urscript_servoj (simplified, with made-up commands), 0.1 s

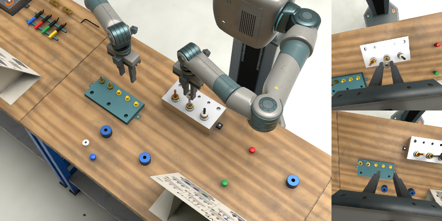R joints 93 47 -80 113 -84 100 -113, 552 -242 210, 0 0 -100, 0 100 0, 48. L joints 95 17 -89 119 -85 90 -79, 451 -6 166, 0 0 -100, 3 100 0, 25. Torso joints 755. Base. Camera 1227 569 1701, -37 -34 -86, -62 78 -4
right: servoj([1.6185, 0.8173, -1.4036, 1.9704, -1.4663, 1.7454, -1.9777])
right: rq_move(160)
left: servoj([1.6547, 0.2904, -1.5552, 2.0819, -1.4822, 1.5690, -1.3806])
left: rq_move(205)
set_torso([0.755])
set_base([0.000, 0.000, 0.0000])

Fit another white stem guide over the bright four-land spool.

right: servoj([1.6182, 0.8184, -1.4032, 1.9709, -1.4663, 1.7446, -1.9788])
left: servoj([1.6454, 0.2902, -1.5614, 2.0850, -1.5001, 1.5622, -1.3774])
left: rq_move(254)
set_base([0.000, 0.000, -0.0003])
